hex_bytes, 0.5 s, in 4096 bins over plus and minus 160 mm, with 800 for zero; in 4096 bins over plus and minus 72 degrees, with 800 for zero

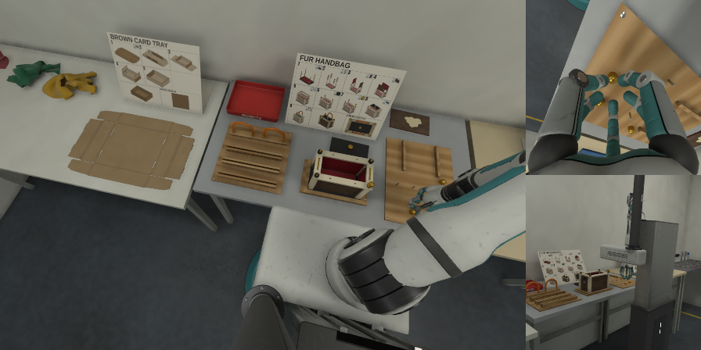R 591 876 240, -1 100 0, 53 0 85, 34, tips 0 -25 147, 24 -8 147, 15 20 146, -15 20 146, -24 -8 146. Base. Camera 938, 0 92 39, 100 0 0

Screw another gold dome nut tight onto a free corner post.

8098048257FF7FF7F2C82800800800800800800800800800800800800800800800800800800
